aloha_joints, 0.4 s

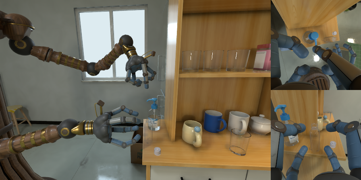R joints -73 7 60 101 164 15 -35, 819 -48 91, 99 16 -1, 11 -69 -72, 79, tips 0 -49 179, 49 0 179, 0 49 179, -49 0 179. L joints 35 66 -61 90 62 -84 171, 865 117 234, 41 -36 -84, 51 -68 53, 15, tips 0 0 179, 34 0 132, 0 -34 132, -34 0 132. Torso joints 384. Camera 860 -563 372, -8 97 -23, 100 7 -2
[0.603, 1.144, -1.063, 1.578, 1.076, -1.458, 2.991, 0.08, 0.000, 0.000, 0.179, 0.034, 0.000, 0.132, 0.000, -0.034, 0.132, -0.034, 0.000, 0.132, -1.280, 0.116, 1.052, 1.765, 2.862, 0.257, -0.603, 0.40, 0.000, -0.049, 0.179, 0.049, 0.000, 0.179, 0.000, 0.049, 0.179, -0.049, 0.000, 0.179, 0.384]

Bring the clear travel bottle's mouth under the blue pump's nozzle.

[0.603, 1.138, -1.062, 1.583, 1.067, -1.450, 3.000, 0.08, 0.000, 0.000, 0.179, 0.034, 0.000, 0.132, 0.000, -0.035, 0.133, -0.035, 0.000, 0.132, -1.047, 0.105, 0.812, 1.732, 2.866, 0.235, -0.593, 0.41, 0.000, -0.049, 0.179, 0.050, 0.000, 0.179, 0.000, 0.050, 0.179, -0.050, 0.000, 0.179, 0.384]
